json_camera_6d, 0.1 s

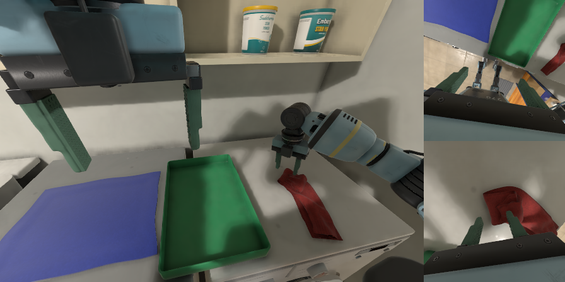R 282 102 571, 10 87 48, 74 26 -62, 52. L -80 7 173, 0 84 55, 95 -17 26, 110. Base. Head -18 33. Camera 1305, 0 -84 -55
{"right": {"position": [0.282, 0.102, 0.571], "rotation": [0.667, -0.414, 0.620, 0.739, 0.258, -0.623], "gripper": 0.052}, "left": {"position": [-0.080, 0.007, 0.173], "rotation": [-0.315, -0.520, 0.794, 0.949, -0.174, 0.263], "gripper": 0.110}, "base": [0.000, 0.000, 0.000], "head": [-0.321, 0.582]}

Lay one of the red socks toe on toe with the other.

{"right": {"position": [0.284, 0.115, 0.580], "rotation": [0.647, -0.424, 0.634, 0.756, 0.247, -0.606], "gripper": 0.052}, "left": {"position": [-0.080, 0.007, 0.172], "rotation": [-0.315, -0.521, 0.793, 0.949, -0.174, 0.263], "gripper": 0.110}, "base": [0.000, 0.000, 0.000], "head": [-0.321, 0.581]}
